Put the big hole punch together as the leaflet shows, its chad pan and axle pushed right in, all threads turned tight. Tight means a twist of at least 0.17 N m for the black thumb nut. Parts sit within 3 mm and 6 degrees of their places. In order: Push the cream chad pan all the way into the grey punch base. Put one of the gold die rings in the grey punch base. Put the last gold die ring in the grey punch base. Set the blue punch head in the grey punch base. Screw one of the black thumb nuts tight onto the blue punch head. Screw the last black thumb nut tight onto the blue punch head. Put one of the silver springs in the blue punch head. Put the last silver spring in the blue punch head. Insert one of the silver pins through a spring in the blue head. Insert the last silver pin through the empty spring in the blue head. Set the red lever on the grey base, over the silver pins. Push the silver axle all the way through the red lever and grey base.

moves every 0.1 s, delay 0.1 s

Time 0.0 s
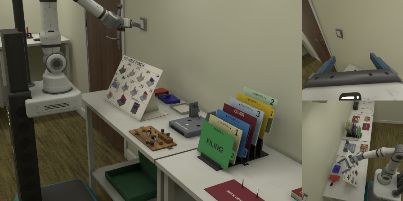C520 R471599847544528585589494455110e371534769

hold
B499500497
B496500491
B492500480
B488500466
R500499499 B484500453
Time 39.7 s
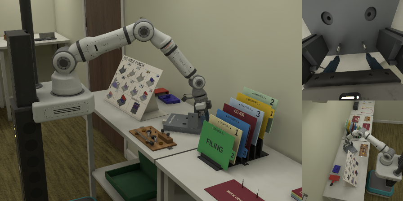C520 R574705723526596492529500596084e491584723

hold
hold
R500500500
hold
hold
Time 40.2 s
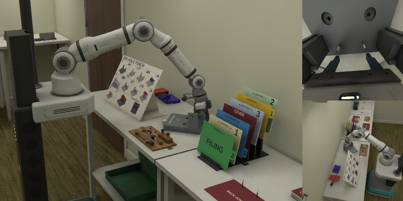C520 R574705723526596492529500596084e492584723

R500487500499498501500
R499474500498495502500
R498467499496490503500
R496470497494485505495
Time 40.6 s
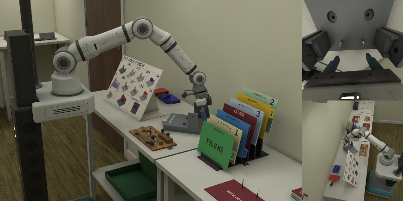C520 R574698723525596492525502597084e490581723

R495472495493482506500
R492474493493482506490
R488475490493482506500
R485478488492482506494
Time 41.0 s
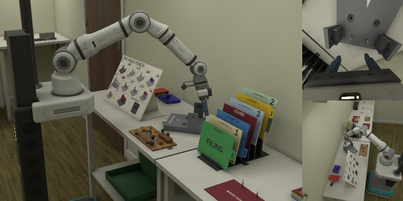C520 R571687721520597488500513599074e487574723

R483481486492482507500
R481483484492483507495
R479486482492483506500
R478489482492482506494
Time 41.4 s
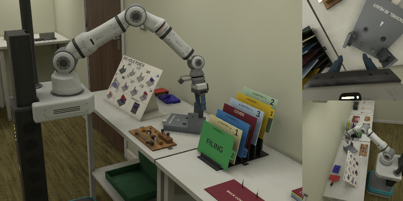C520 R564680715515597481474522594063e483567722

R478492482493482506500
R477494481493482507495
R477496480492483507500
R477497481492483506494
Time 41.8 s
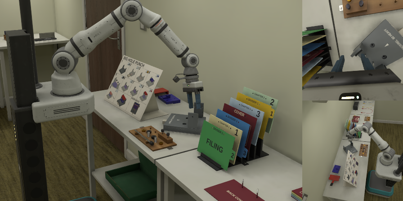C520 R554677707512596474449528581052e478560720

R477499481492482506500
R477500481493482506495
R477501480492482506500
R478501481492482506494
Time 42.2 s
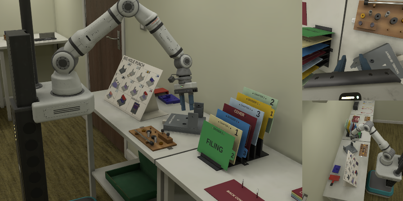C520 R545676700511594467429531563041e475555719

R478502481492482506500
R478502481493483506495
R478503481493483506500
R478504481492482507500
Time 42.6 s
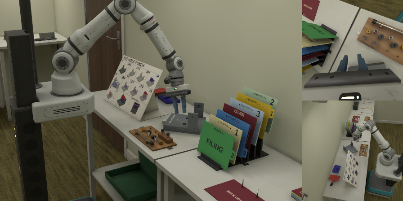C520 R535677691513590459412529536030e471551716

R478505482492482507500
R478506482492482506500
R479507482492483506500
R479509482492483506500
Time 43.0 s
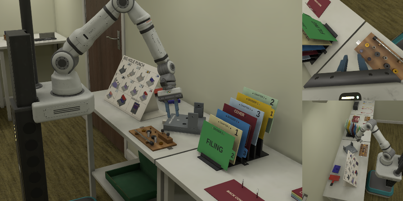C520 R527680685516587453404524513030e470550715

R481511483493482506500
R481513484493482506500
R482515485492482506500
R484517486492482506500
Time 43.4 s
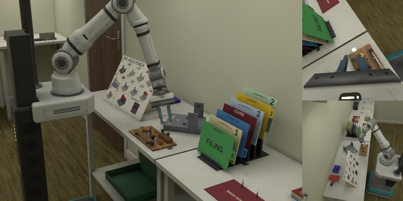C520 R519684678520583449402516487030e470550712

R488521489492482506500
R491523491493483506500
R495525495494486505500
R498523497495489504500
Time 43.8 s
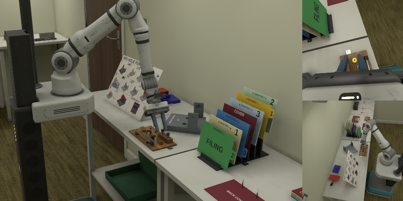C520 R515693674526580446408505462030e475556709

R499515499497494502500
R500505500
hold
hold
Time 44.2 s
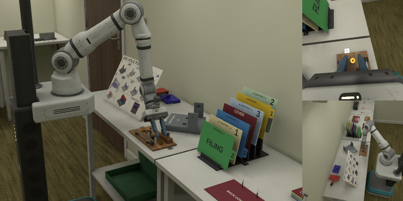C520 R514698673528579445411501455030e479562708

hold
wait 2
R501508500
R502515499
R501517499
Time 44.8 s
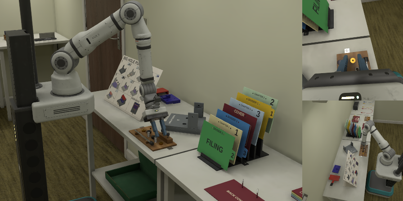C520 R514699673528579445411501455030e480562708

R500513499
R500510500
R500509500
R500506500
